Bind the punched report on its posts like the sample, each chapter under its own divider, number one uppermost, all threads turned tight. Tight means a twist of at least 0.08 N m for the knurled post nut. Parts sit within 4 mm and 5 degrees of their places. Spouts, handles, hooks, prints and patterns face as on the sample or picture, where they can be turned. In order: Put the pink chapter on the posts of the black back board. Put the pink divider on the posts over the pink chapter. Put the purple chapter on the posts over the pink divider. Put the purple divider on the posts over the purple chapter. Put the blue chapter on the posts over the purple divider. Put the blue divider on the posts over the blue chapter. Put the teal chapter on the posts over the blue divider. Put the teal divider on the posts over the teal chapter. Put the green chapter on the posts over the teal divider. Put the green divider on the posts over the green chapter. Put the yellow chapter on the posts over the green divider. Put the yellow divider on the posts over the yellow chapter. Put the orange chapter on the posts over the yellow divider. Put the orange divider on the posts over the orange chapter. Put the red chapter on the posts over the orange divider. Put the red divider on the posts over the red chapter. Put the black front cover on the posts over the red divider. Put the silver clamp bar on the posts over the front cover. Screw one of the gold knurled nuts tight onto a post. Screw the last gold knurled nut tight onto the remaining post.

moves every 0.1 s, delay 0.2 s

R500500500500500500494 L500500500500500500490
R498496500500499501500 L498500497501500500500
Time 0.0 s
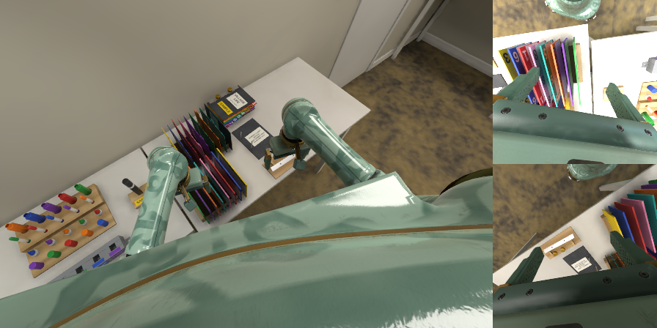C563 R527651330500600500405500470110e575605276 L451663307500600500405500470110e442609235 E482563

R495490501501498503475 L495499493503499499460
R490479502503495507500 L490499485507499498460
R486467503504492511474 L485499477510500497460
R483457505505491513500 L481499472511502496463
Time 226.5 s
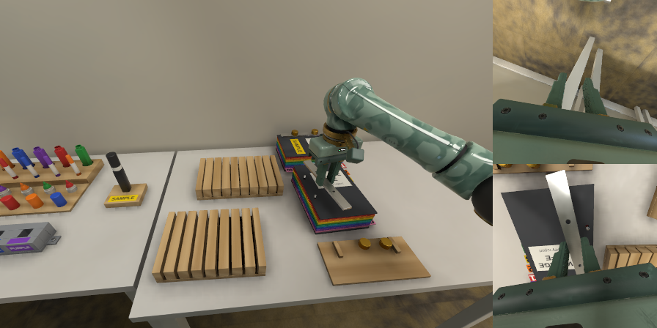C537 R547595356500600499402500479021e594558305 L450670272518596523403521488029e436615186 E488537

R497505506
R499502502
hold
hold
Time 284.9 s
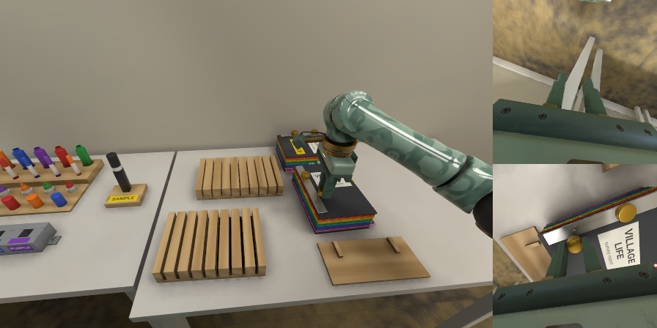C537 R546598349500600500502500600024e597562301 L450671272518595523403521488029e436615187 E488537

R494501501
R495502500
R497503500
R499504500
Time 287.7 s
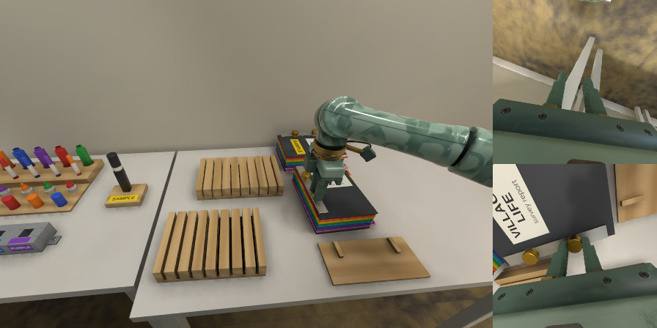C537 R543601350500600500482500402024e599545304 L450671272518595523403521488029e437615186 E488537

R503501499499557500500
R502501499499556500500
R502501498499556499500
R502501498500556499500
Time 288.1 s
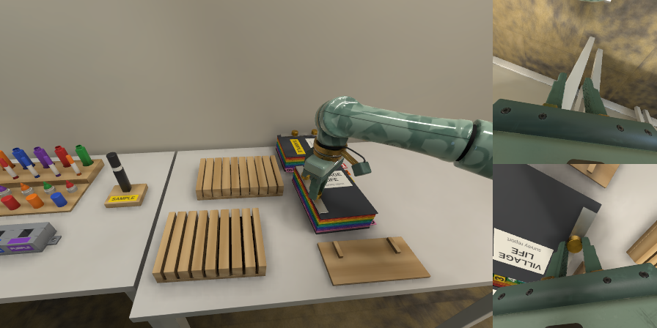C537 R543601350499600500416499445024e599542304 L450671272518595523403521488029e436615187 E488537

R501501498499556500500
R501501498499556500500
R501501498499557500500
R500501498500555500500
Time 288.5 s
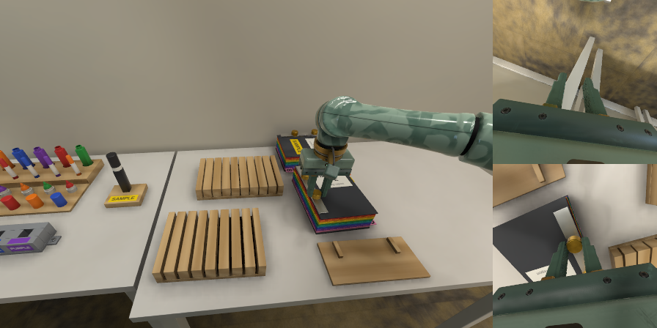C537 R543601350499600500402499522024e599538304 L450671272518595523403521488029e436615187 E488537

R500501498500549500500
R500501498499541500500
R500500499499525500500
hold
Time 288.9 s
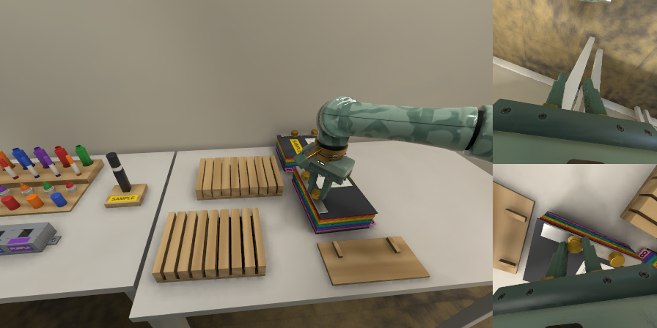C537 R543601350499600501443499582024e598534304 L450671272518595523403521488029e436615187 E488537

R499500499
hold
R499501499500497500510
R499500499500484500508
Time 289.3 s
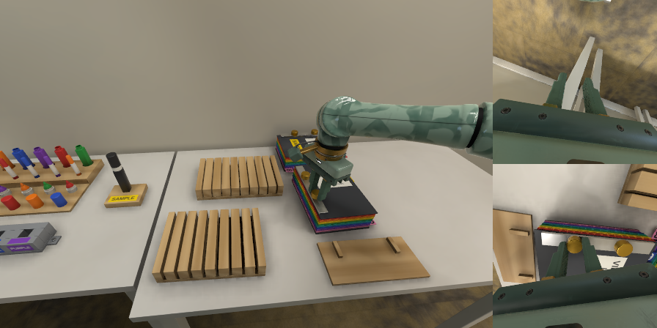C537 R543601350500600500456500590024e598534304 L450671272518595523403521488029e436615187 E488537

R500500499500468500500
R501499499500454500500
R501499500500446500500
R500499500500443500500
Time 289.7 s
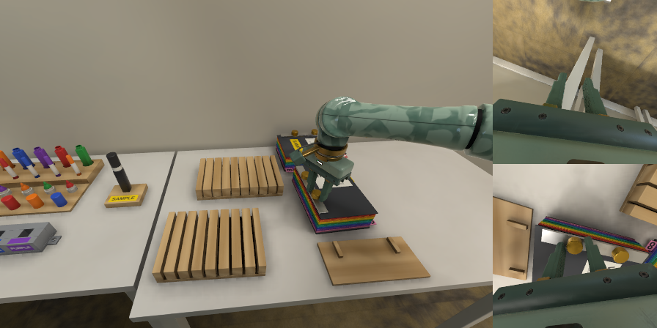C537 R543601350500600500431500572032e599536304 L450671272518595523403521488029e436615187 E488537

R499499500500442500500
R500499500500442500500
R500500500500442500500
R500500500500442500500
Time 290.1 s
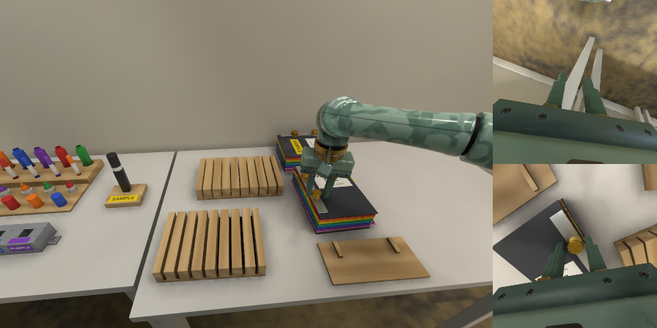C537 R543601350500600500400500499032e599540304 L450671272518595523403521488029e436615187 E488537

R500500499500442500500
R500499499500442500500
R500500499500442500500
R500500500500442500500
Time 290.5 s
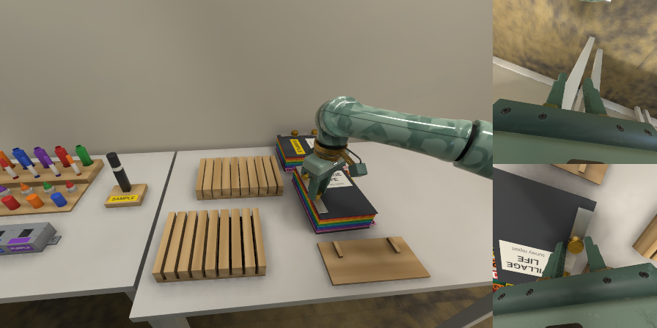C537 R543601350500600499434499425032e599545304 L450671272518595523403521488029e436615187 E488537

R500500500501442500500
R500499500501442500500
R501500499500442500500
R500500500500442500500
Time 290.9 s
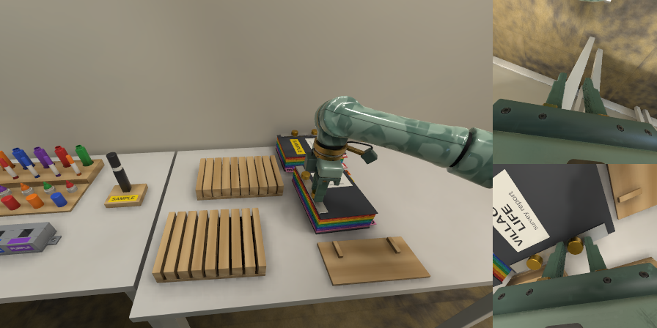C537 R543601350500600500511500401032e599549303 L450671272518595523403521488029e436615187 E488537

R500500500500442500500
R500499500500442500500
R500500499500442500500
R500500500500442500500
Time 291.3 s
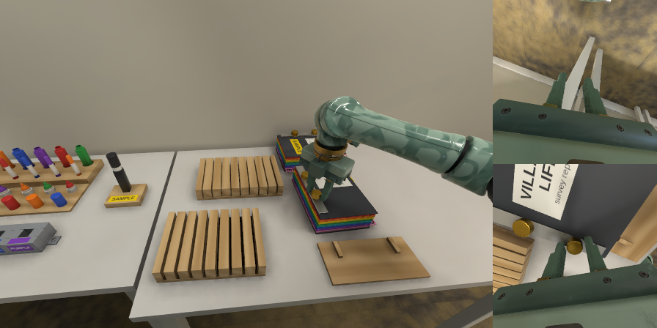C537 R543601350500600500581500441032e598553303 L450671272518595523403521488029e436615186 E488537

R500500500500442500500
R500499500500442500500
R500499499500444500500
R500499499500449500500
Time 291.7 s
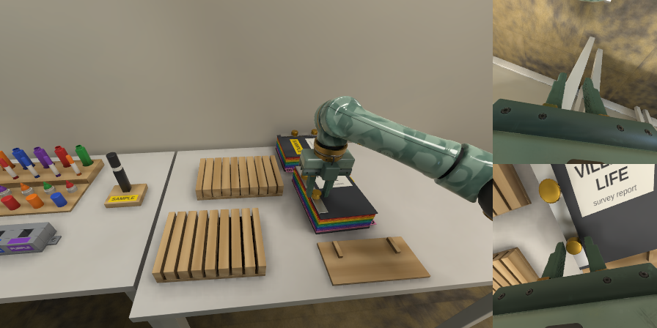C537 R543601350500600500598500520032e597557303 L450671272518595523403521488029e436615187 E488537

R500500500500461500489
R500500500500491500500
R500500500500523500500
R501500500501545500494
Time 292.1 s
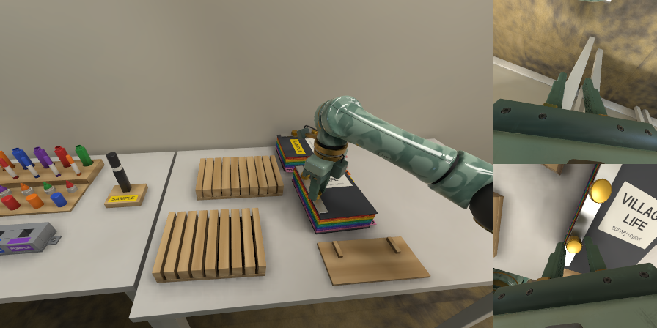C537 R543601350500600500567500574024e596560303 L450671272518595523403521488029e436615187 E488537

R501500500501554500500
R501500500500558500500
R501500500500558500500
R501500500500558500500
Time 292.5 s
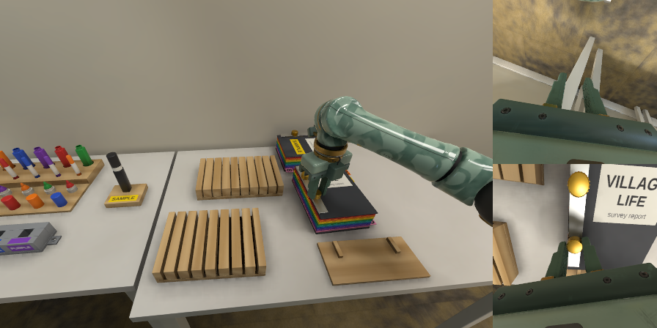C537 R543601350500600500598500520024e598556303 L450671272518595523403521488029e436615187 E488537

R501500500500559499500
R501500500500559499500
R501500500500558500500
R501500500500558500500
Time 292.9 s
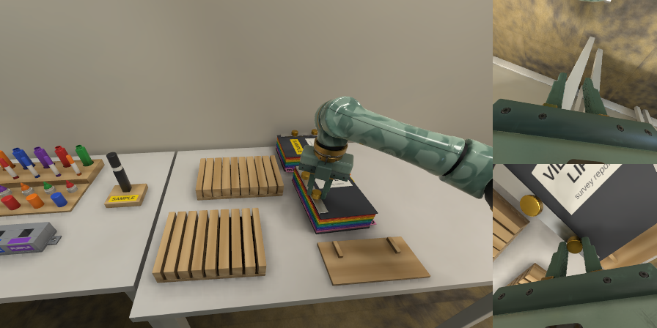C537 R543601350500600500581500441024e599551303 L450671272518595523403521488029e436615187 E488537

R501500500500558500500
R501500500500558500500
R501500500499558500500
R501500500499558500500
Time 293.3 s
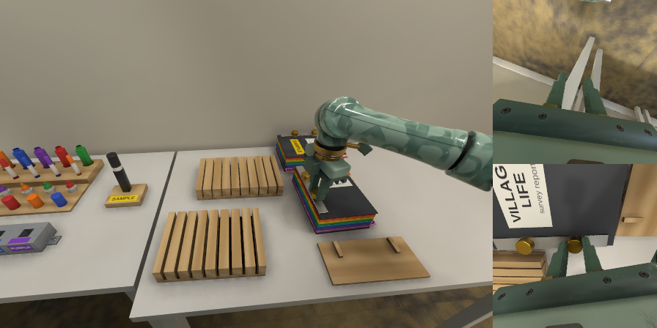C537 R543601350500600500511500401024e599547303 L450671272518595523403521488029e436615187 E488537

R501500499500558499500
R501500499500558499500
R501500499500558500500
R501500499500558500500
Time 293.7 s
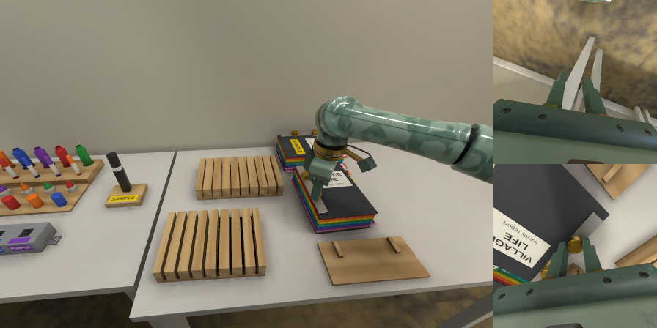C537 R543601350500600500434500425024e599543304 L450671272518595523403521488029e436615186 E488537

R501500499499558500500
R501500499499558500500
R501500499500558500500
R500500499500558500500
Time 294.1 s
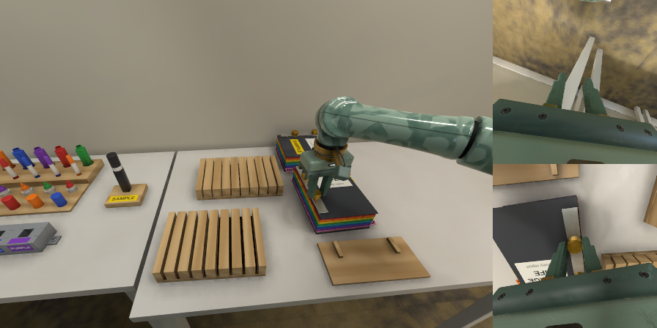C537 R543601350500600500400500499024e599540304 L450671272518595523403521488029e436615186 E488537

R500500499500557500500
R500500499499551500500
R500500499499542500500
R500500499500525500500
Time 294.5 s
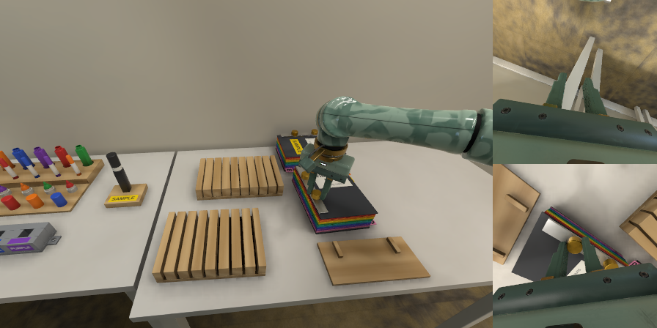C537 R543601350499600500431499572024e599536304 L450671272518595523403521488029e436615187 E488537

R500500499500510499500
hold
hold
R500500499500483500510
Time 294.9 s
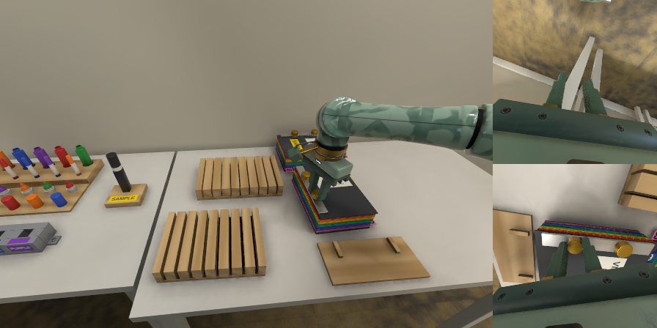C537 R543601350500600500456500590024e598535304 L450671272518595523403521488029e436615187 E488537

R500500499500466500508
R500500499500453500500
R500499500500446500500
R501499500500443500500e501506500
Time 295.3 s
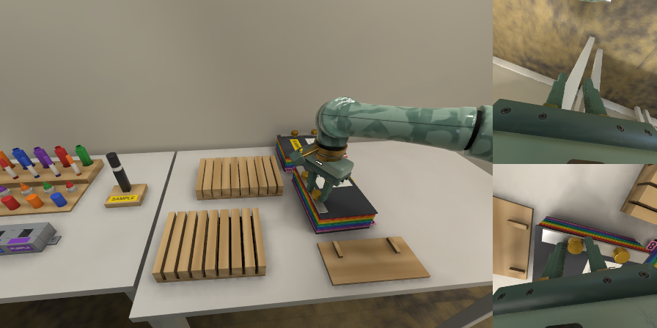C537 R543601350500600500431500572032e599537304 L450671272518595523403521488029e436615187 E488537

R501499500500442500500
R500499500500442500500
R500500500500442500500
R500500500500442500500
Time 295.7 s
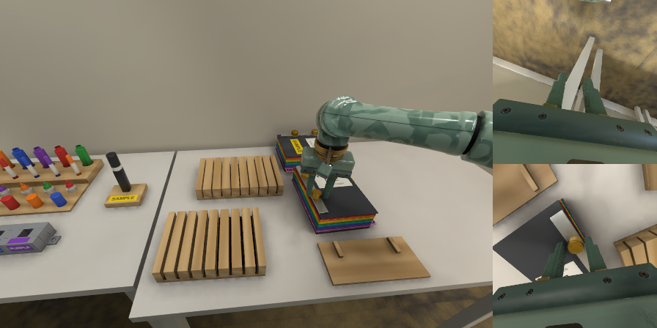C537 R543601350500600500400500499032e599540303 L450670272518596523403521488029e436615186 E488537

R500500500500442500500
R500500500500442500500
R500500500500442500500
R500499499500442500500
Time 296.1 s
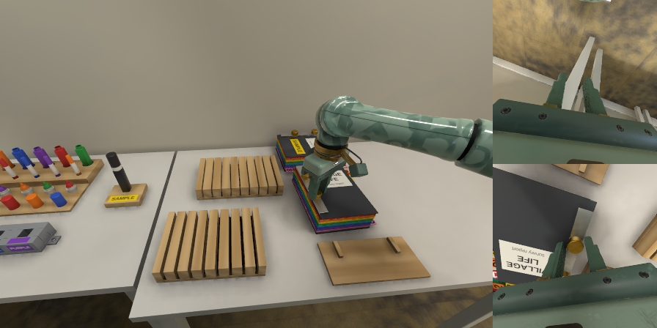C537 R543601350500600500434500425032e599544303 L450670272518595523403521488029e436615186 E488537

R500499499500442500500
R500500499500442500500
R500500500500442500500
R500500500500442500500
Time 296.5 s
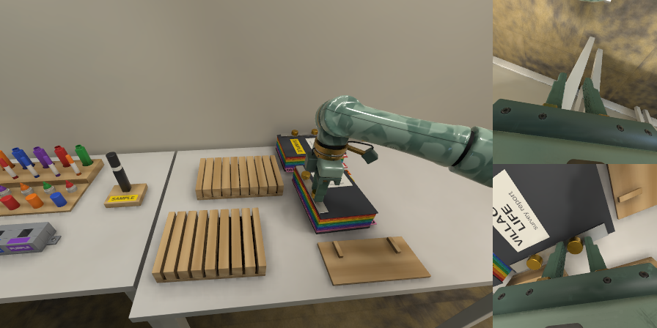C537 R543601350500600500511500401032e599548303 L450670272518595523403521488029e436615186 E488537

R500499500500442500500
R500499500501442500500
R500500500501442500500
R500500499500442500500
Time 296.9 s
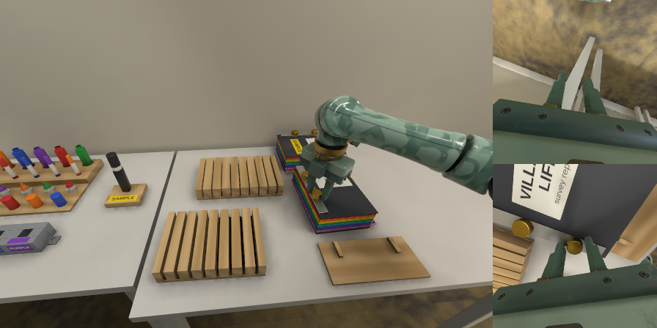C537 R543601350500600500581500441032e598552303 L450670272518595523403521488029e436615186 E488537

R500500499500442500500
R500500500500442500500
R500500500500444500500
R500499500500449500500
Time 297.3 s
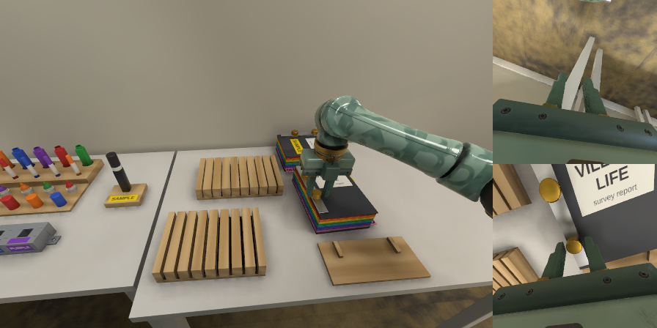C537 R543601350500600500598500520032e598557303 L450670272518595523403521488029e436615186 E488537

R500499499500461500488
R500500499500491500500
R500500500500522500500
R501500500500544500500
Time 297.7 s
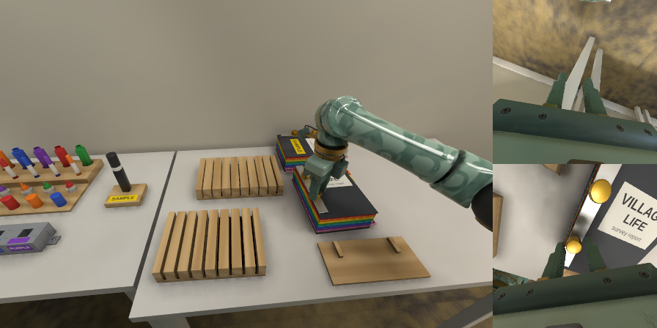C537 R543601350500600500567500574024e597560302 L450670272518595523403521488029e436615186 E488537

R501500500500554500494
R501500500500558500500
R501500500500559500500
R501500500500559499500
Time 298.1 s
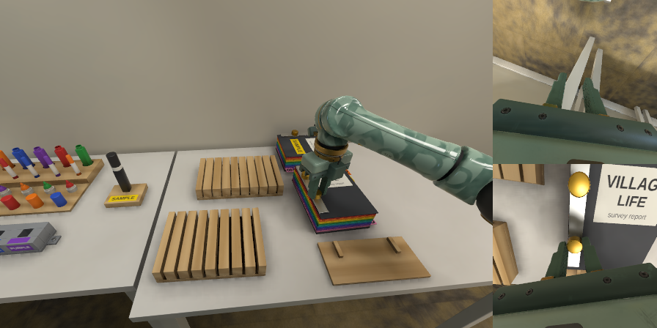C537 R543601350500600500598500520024e598555303 L450670272518595523403521488029e436615186 E488537

R501500500500558499500
R501500500500558500500
R501500500500558500500
R501500500500558499500
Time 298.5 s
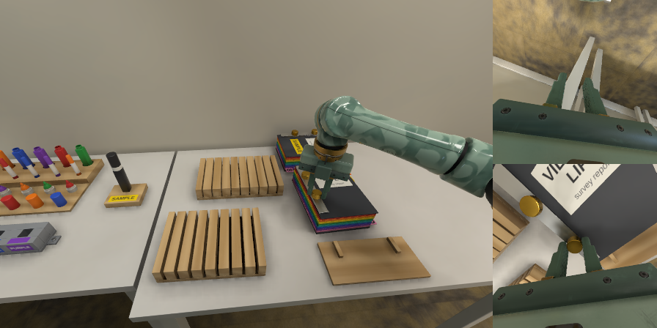C537 R543601350500600500581500441024e599551303 L450670272518595523403521488029e436615186 E488537

R501500500500558499500
R501500500500558500500
R501500500500558500500
R501500499499558500500
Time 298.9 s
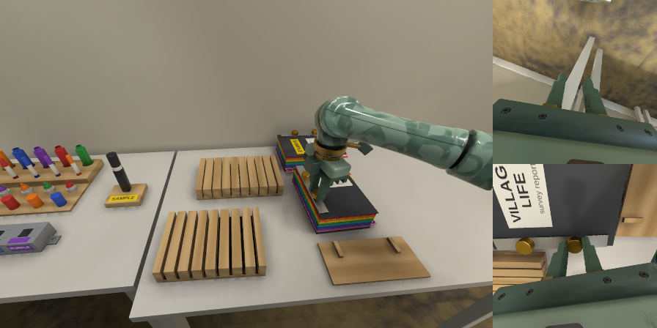C537 R543601350500600500510500401024e599547303 L450670272518595523403521488029e436615186 E488537

R501501499499558500500
R501501499500558500500
R501501499500558500500
R501501499499558500500
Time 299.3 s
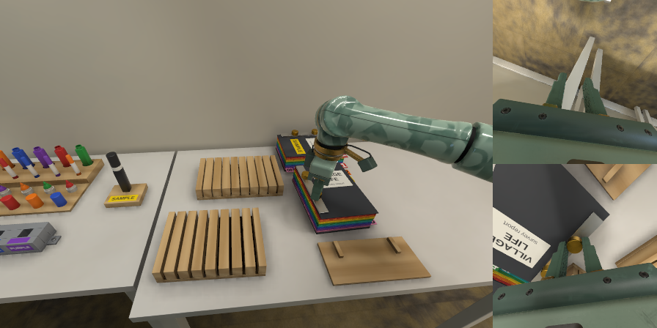C537 R543601350500600500434500425024e599543304 L450670272518595523403521488029e436615186 E488537

R501501499499558500500
R500501499499558499500
R500501499500558499500
R500501499500558500500
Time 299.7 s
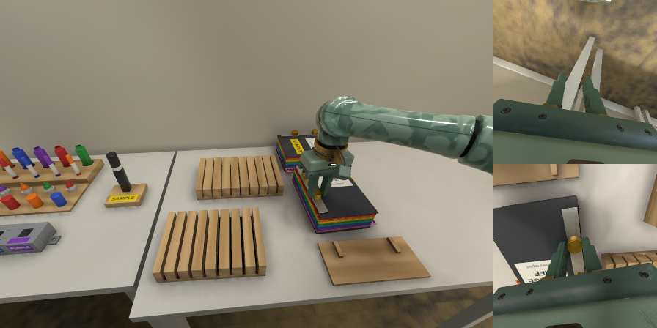C537 R543601350499600500400499499024e599539304 L450670272518595523403521488029e436615186 E488537

R500501499500557500500
R500501499500551500500
R500500499500542500500
R500500499500525500500
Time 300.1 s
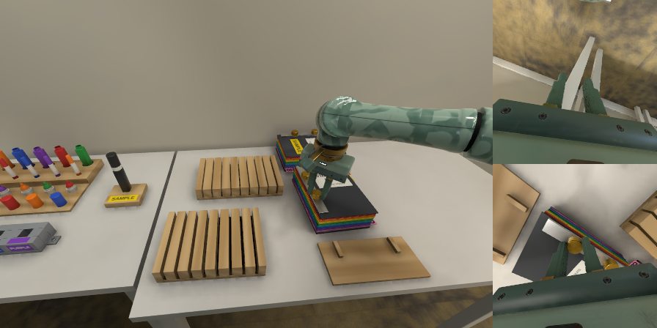C537 R543601350500600500431500572024e598535304 L450670272518595523403521488029e436615186 E488537

hold
hold
hold
R500500499500484500510
